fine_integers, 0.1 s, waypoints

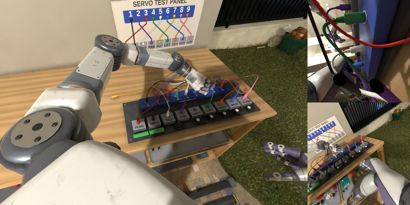R 426 -143 106, -21 82 -53, 98 15 -15, 96, tips 15 -12 123, 21 106 124, 4 106 125, -13 107 122, -28 104 102. L 667 154 44, 67 -50 -55, 60 80 -1, 1, tips 17 -35 106, 18 -57 108, 7 -45 63, -10 -43 56, -22 -42 51. Base. Head 40 50. Camera 109 49 522, 49 41 -77, 64 -77 0
42571,-14294,10617,-15034,-16138,-6626,9600,1498,-1206,12306,2108,10566,12423,397,10634,12532,-1252,10669,12162,-2812,10438,10222,66724,15382,4392,6778,20636,-3781,53,1711,-3540,10588,1839,-5681,10834,659,-4506,6283,-978,-4326,5572,-2177,-4164,5092,0,0,0,6964,8742

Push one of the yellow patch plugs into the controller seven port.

42534,-14274,10616,-15063,-16187,-6562,9600,1492,-1200,12307,2112,10562,12425,393,10631,12533,-1256,10666,12164,-2814,10434,10224,66625,15539,4120,6787,20628,-3768,0,1865,-3840,10441,1938,-5532,10483,659,-4355,6941,-977,-4175,5931,-2127,-4015,5442,16,-11,1,6938,8727
